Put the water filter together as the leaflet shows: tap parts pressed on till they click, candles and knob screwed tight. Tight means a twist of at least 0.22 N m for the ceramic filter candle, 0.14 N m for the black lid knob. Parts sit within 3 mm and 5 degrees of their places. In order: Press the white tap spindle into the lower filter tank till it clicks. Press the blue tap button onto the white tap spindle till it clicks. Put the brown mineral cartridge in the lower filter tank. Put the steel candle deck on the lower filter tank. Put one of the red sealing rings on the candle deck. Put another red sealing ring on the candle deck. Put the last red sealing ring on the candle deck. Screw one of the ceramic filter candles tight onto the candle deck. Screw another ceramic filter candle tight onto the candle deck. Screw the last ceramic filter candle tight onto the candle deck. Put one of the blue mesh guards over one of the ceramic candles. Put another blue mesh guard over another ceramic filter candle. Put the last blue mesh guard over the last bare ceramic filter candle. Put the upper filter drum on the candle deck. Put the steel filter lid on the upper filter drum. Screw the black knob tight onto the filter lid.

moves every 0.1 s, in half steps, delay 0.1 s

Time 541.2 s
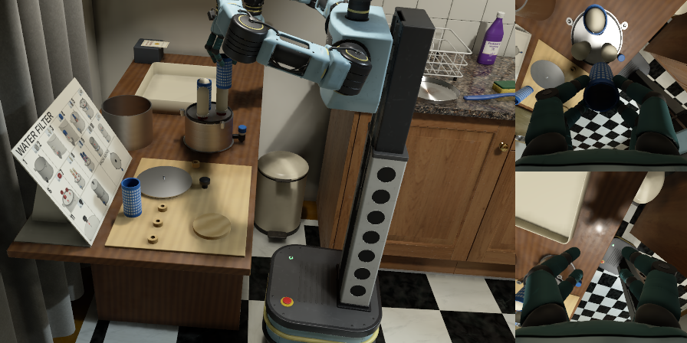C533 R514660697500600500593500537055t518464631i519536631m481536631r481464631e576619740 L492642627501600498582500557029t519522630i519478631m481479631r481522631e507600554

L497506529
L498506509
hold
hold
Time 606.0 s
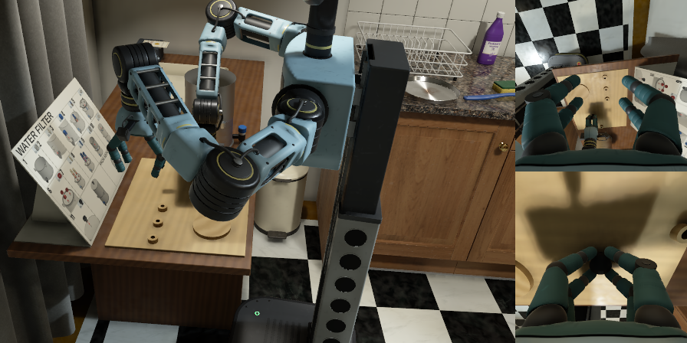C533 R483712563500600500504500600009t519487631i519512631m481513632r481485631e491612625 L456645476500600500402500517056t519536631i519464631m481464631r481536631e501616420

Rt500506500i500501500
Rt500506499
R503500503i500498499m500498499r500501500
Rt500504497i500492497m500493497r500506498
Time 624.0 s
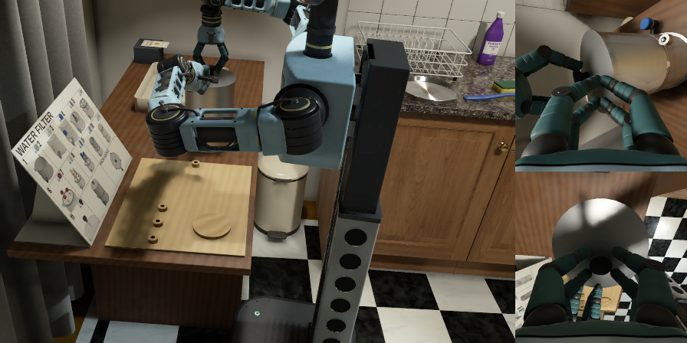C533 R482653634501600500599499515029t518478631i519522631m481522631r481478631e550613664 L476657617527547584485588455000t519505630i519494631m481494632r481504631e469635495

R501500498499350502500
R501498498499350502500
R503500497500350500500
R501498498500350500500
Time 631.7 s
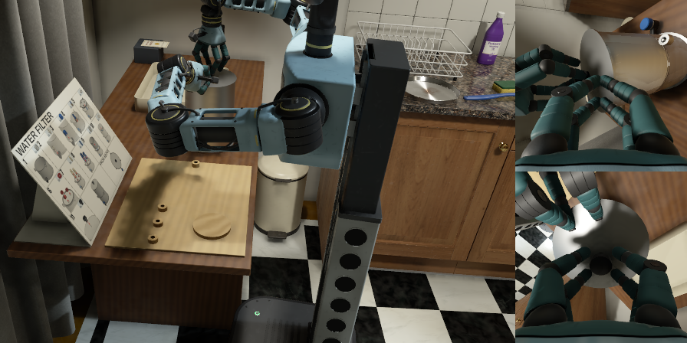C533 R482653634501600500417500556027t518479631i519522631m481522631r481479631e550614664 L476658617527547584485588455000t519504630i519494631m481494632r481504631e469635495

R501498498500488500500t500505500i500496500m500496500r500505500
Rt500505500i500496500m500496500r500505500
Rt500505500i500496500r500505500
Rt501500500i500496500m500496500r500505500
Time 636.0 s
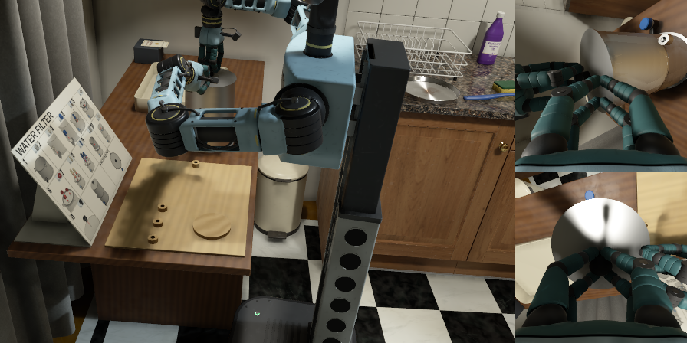C533 R482654634501600500472500404002t519489630i519507629m481510630r481491630e551613664 L476658617527547584485588455000t519504630i519494631m481494632r481504631e469635495

hold
hold
hold
hold
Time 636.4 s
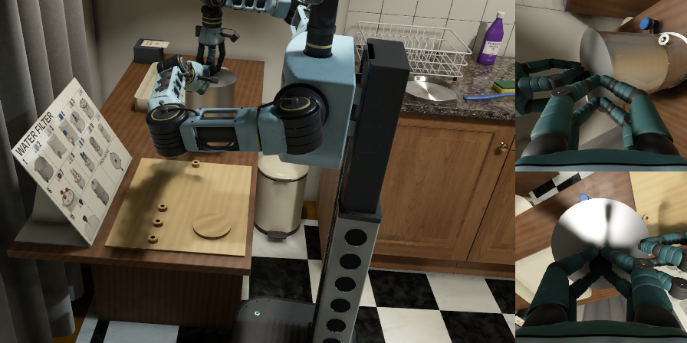C533 R482654634501600500458500409002t519489630i519507630m481510630r481491630e551613664 L476658617527547584485588455000t519504630i519494631m481494632r481504631e469635495

L501488496
L499476489
R500498497t500505498i500493496m500491496r500509496 L492464467
R503496497t499502499i500497498m500495498r500505498 L485462437
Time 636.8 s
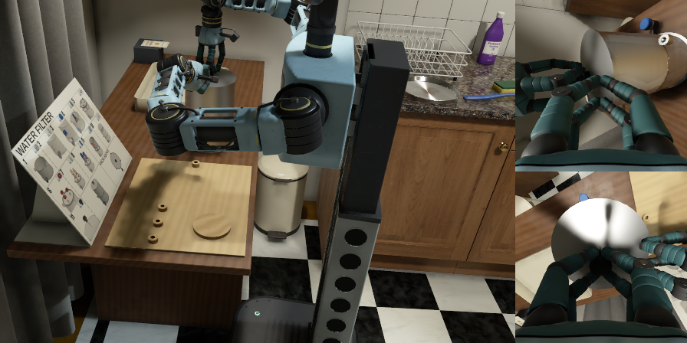C533 R482654635501600500458500409002t519490630i519508630m481510630r481491630e551613664 L476656617527547584485588455000t519505630i519494631m481494632r481505631e469634494

Rt499501500i500497499r500504499 L477462412
Rm500496499 L473464401
Ri500495498m500495498r500505498 L475468408
Ri500496498 L481474426
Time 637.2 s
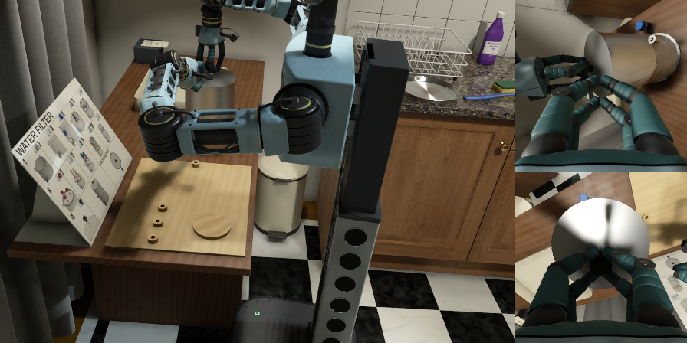C533 R482654634501600500458500409003t519490630i519509630m481510630r481490630e551613664 L472650605527547584485588455000t519505630i519494631m481494632r481505631e467632483

R501498498t499501500i500497499m500496499r500504499 L490484453
Rm500497499
hold
Rt499500500i500498499m500498499r500503499 L501498496
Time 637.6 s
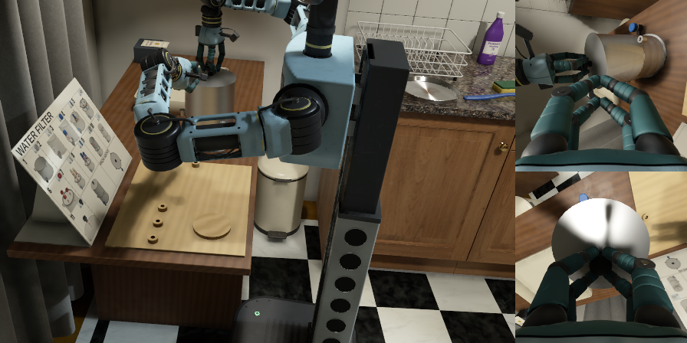C533 R482653634501600500457500409003t519490630i519509630m481510630r481489631e551613664 L469647596527547584485588455000t519505630i519494631m481494632r481505631e467631475

Rt499499500r500502499
Ri500499500m500499500
Rt499499500r500501500
Ri500501500m500500499
Rm500501500
Rt499499501r500501500
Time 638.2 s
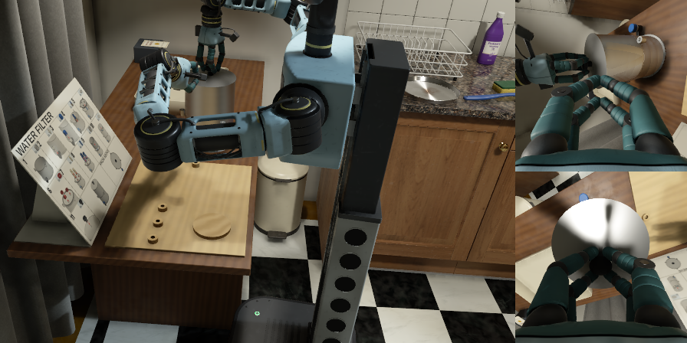C533 R482653634501600500458500409004t519489630i519510630m481511631r481489631e551613664 L469647596527547584485588455000t519505630i519494631m481494632r481505631e467631475

Rt499500500i500498499m500498499r500501499
Rt500501500i500496499m500496499r500503499
Ri500497499m500497499r500502499
hold
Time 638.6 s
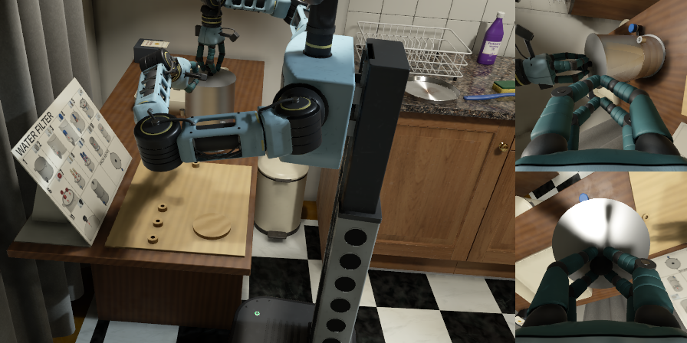C533 R482653634501600500458500409006t519489631i519511630m481511631r481489631e551613664 L469647596527547584485588455000t519505630i519494631m481494632r481505631e467631475

R500498497i500498500m500499500r500501500
Rt499500500i500499500
hold
Rt499500500i500499500m500499500r500501500
Rt500499500i500501500m500501500r500499500
Rt500498500i500502500m500502500r500498500
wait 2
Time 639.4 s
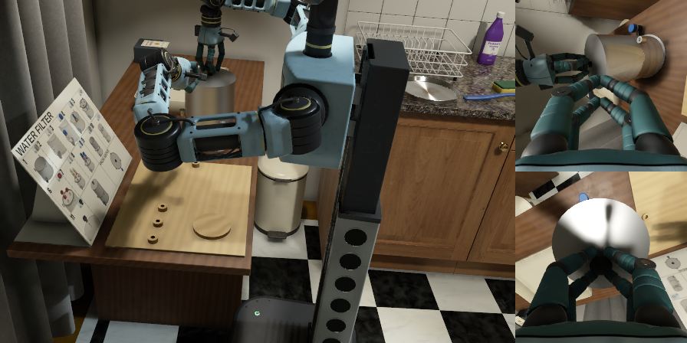C533 R482653634501600500458500409007t519488631i519511631m481512631r481488631e550613664 L469647596527547584485588455000t519505630i519494631m481494632r481505631e467631475

Rt500499500i500502500m500501500
Rm500501500
Rt500496500i500506500m500505500r500495500
Rt500491500i500512500m500512500r500488500
Ri500514499m500512499r500486499
Ri500508500m500507500r500492500
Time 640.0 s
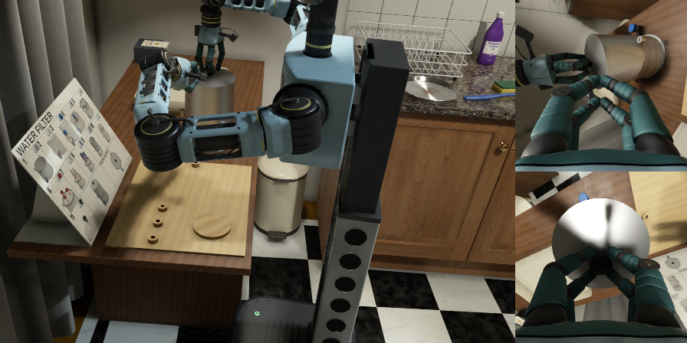C533 R482653634501600500458500409015t519484631i519515631m481515631r481485631e550613664 L469647596527547584485588455000t519505630i519494631m481494632r481505631e467631475

Ri500502500m500502500r500498500
hold
hold
R503482497r500501500
R503464497
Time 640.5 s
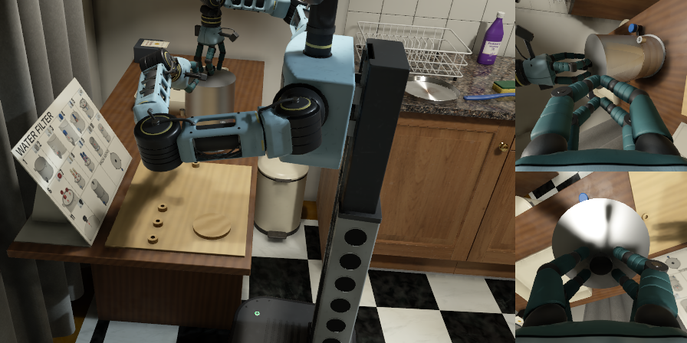C533 R482653634501600500458500409031t519477631i519524631m481524631r481476631e550613664 L469647596527547584485588455000t519505630i519494631m481494632r481505631e467631475

R510446498502494501500
R521440497500486500500
R547450498501468498500
R569462496501450498500
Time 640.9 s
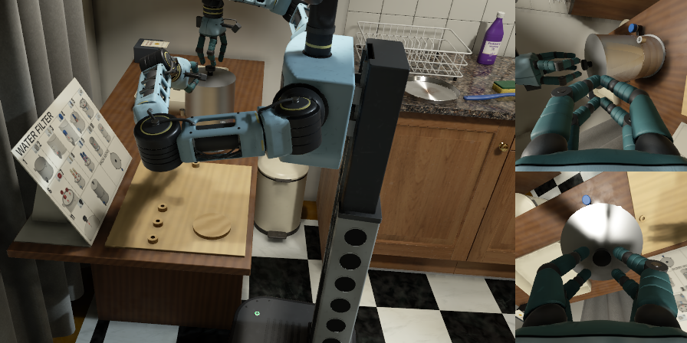C533 R483645634500600500462500408030t519477631i519524631m481524631r481477631e550611664 L469647596527547584485588455000t519505630i519494631m481494632r481505631e467631475

R576476497501444498500
R572484495500448500500
R562488495498454499500
R555490494498458499500
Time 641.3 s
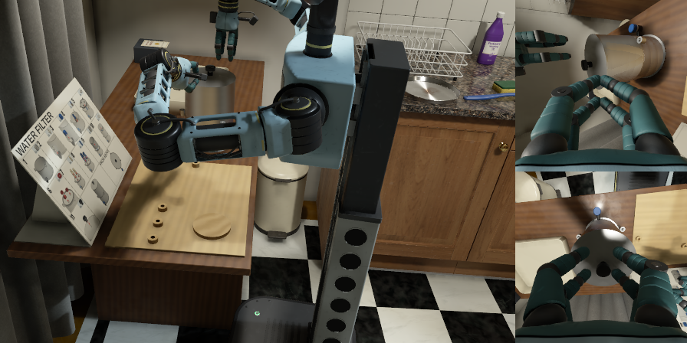C533 R495641634500600500490500400030t519477631i519524631m481524631r481477631e557616665 L469647596527547584485588455000t519505630i519494631m481494632r481505631e467631475

R551492496500462497500e534512497 Le497500500
R548492496501466498500e538500495 Le499502502
R548492499503468497500e541494492
R547490498501468498500e543490492 Le500504503
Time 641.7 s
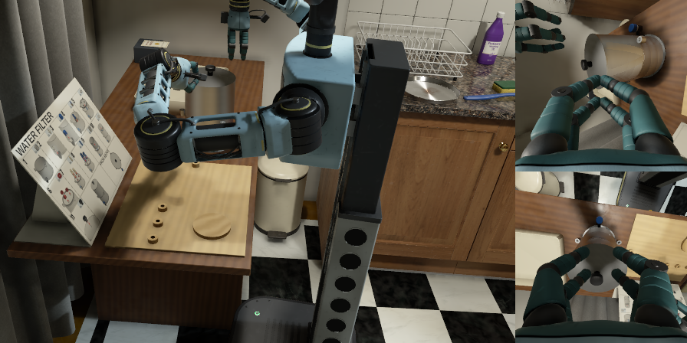C533 R502640633500600499509499400030t519477631i519524631m481524631r481477631e563619664 L469647596527547584485588455000t519505630i519494631m481494632r481505631e467631475

R547490498501468498500e542494491
R545492496500468500500e542496488
R534494497500474500500e532496490
Re518496494
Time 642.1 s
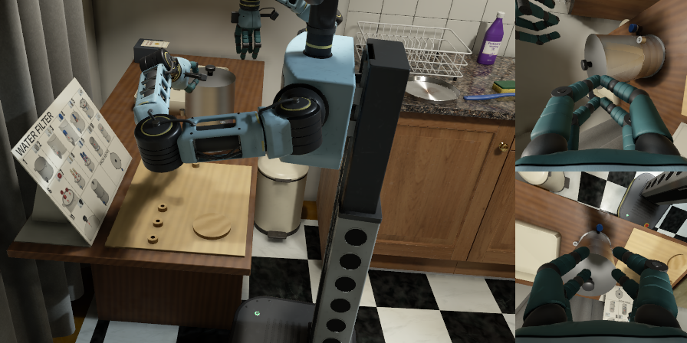C533 R510639633500600500529500404030t519477631i519524631m481524631r481477631e570618663 L469647596527547584485588455000t519505630i519494631m481494632r481505631e467632475

hold
hold
hold
R503498497
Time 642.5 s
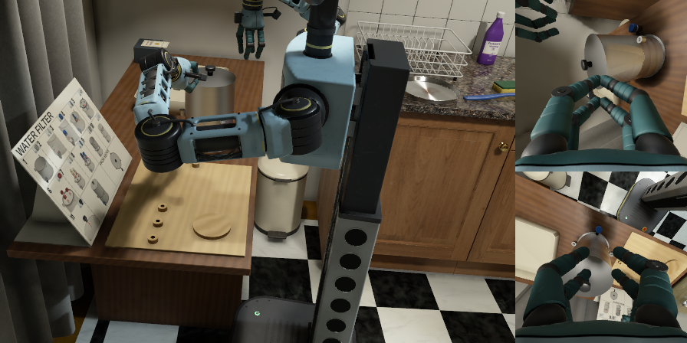C533 R511639633500600500534500406030t519477631i519524631m481524631r481477631e573618662 L469647596527547584485588455000t519505630i519494631m481494632r481505631e467632475

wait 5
Lt500494497i500513494m500514493r500488494
Lt500504500i500501498m500502497r500500498
Lt500519501i500483500m500484499r500518500
Lt500523501i500474500m500474499r500527500
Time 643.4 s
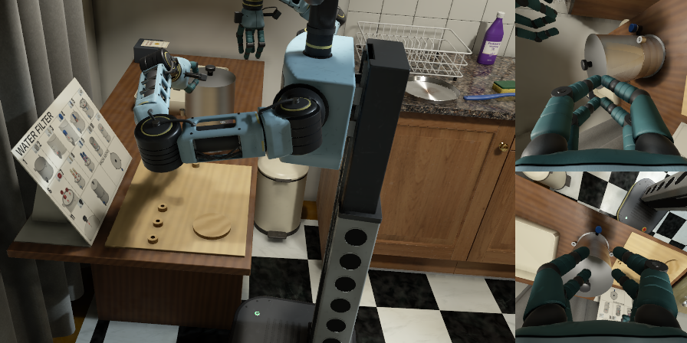C533 R511638633500600500534500406030t519477631i519524631m481524631r481477631e573618662 L469647596527547584485588455000t519507630i519494631m481493631r481506631e467632475

Lt500523500i500475500m500475500r500525500
Lt500513500m500484500r500516500
Li500493500
hold
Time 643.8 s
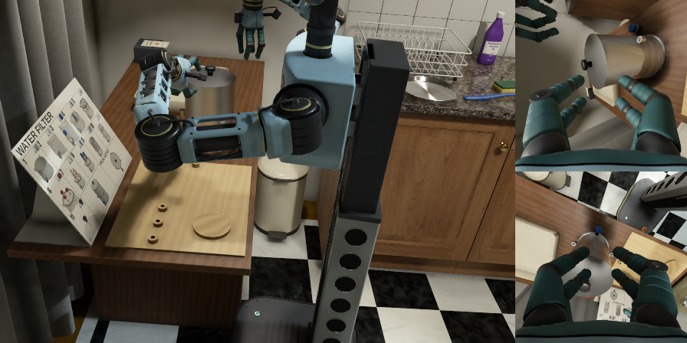C533 R511638633500600500534500406030t519477631i519524631m481524631r481477631e573618662 L469647596527547584485588455047t519532631i519469631m481469631r481531631e467632475

hold
hold
hold
hold
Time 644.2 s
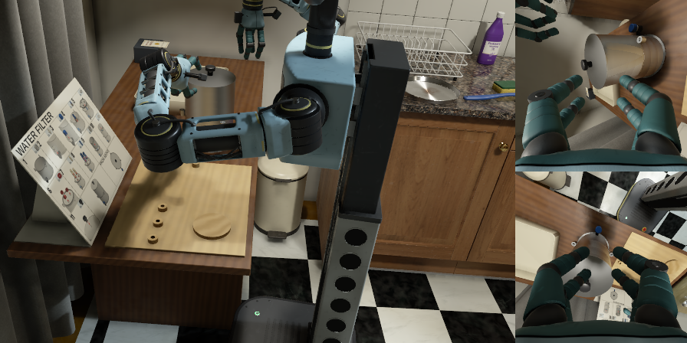C533 R511638633500600500534500406030t519477631i519524631m481524631r481477631e573618662 L469647596527547584485588455050t519533631i519467631m481467631r481533631e467632475

hold
hold
hold
hold
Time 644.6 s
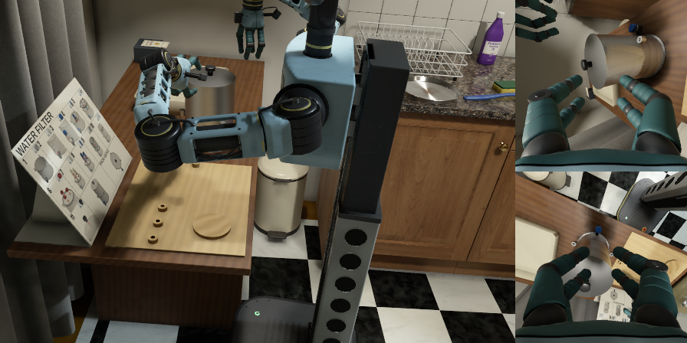C533 R511638633500600500534500406030t519477631i519524631m481524631r481477631e573618662 L469647596527547584485588455050t519533631i519467631m481467631r481533631e467632475

done
